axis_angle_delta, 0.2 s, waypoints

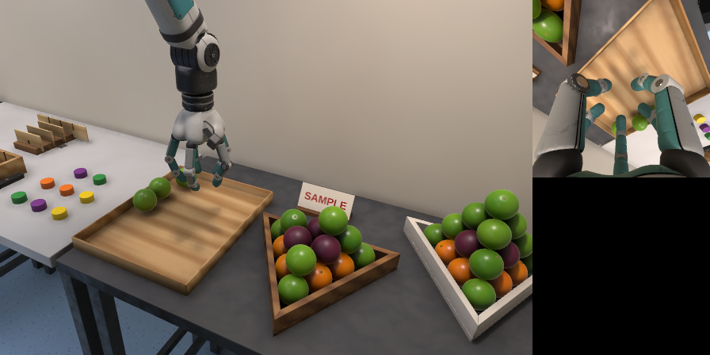R 565 169 995, 0 0 -100, -35 94 0, 57, tips 0 -36 147, 35 -12 147, 22 29 147, -22 29 146, -35 -11 147. Base. Camera 194 -467 1404, 57 66 -49, 77 -64 4

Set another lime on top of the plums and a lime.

position: -2.2 4.7 -1.4; rotation: 0.10 -0.09 -0.99 3.0; gripper: 5.7; thumb: 0.0 0.0 0.0; index: 0.0 0.0 0.0; middle: 0.0 0.0 0.0; ring: 0.0 0.0 0.0; little: 0.0 0.0 0.0
base: 0.0 0.0 0.0
